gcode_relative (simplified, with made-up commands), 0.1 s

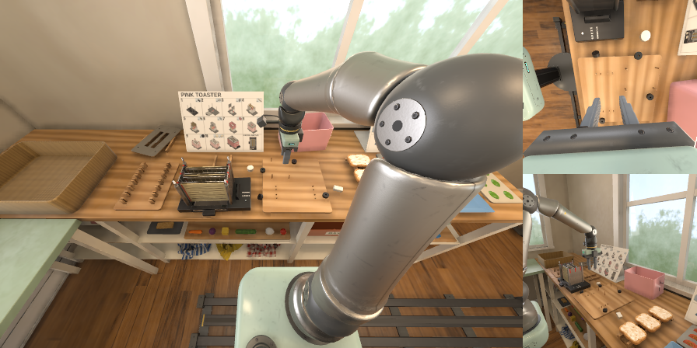R 465 61 1032, -1 0 -100, 100 5 -1, 34. Base. Camera 9 150 1481, 64 0 -77, 0 -100 0

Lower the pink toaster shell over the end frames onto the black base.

G91 G1 X24.5 Y-14.8 Z-3.2 A0.0 B-0.2 C0.4 S33.8
M100 (base) -0.1 -0.3 0.0
